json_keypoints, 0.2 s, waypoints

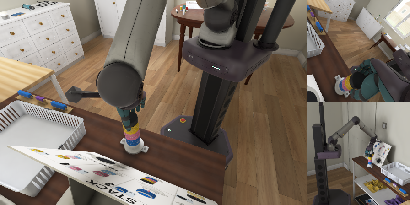R 510 26 151, 0 0 -100, -61 -79 0, 59, tips 15 10 124, 21 84 125, 4 83 125, -12 85 122, -28 86 109. Base. Camera 671 338 525, -48 -57 -67, -76 65 -1
{"arm": {"points": [509.8, 26.4, 271.0, 534.0, 57.7, 151.0, 485.9, -4.7, 151.0], "thumb": [15.0, 9.6, 124.0], "index": [20.8, 83.7, 125.2], "middle": [3.9, 83.0, 124.7], "ring": [-12.1, 84.5, 121.9], "little": [-27.5, 86.0, 109.3]}, "base": [0.0, 0.0, 0.000]}

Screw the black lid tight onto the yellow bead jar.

{"arm": {"points": [510.1, 28.3, 272.6, 495.1, 64.8, 152.7, 524.9, -7.8, 152.5], "thumb": [15.0, 9.7, 124.0], "index": [20.8, 83.9, 125.2], "middle": [3.9, 83.2, 124.8], "ring": [-12.1, 84.7, 121.9], "little": [-27.5, 86.2, 109.3]}, "base": [-0.4, 0.3, 0.000]}
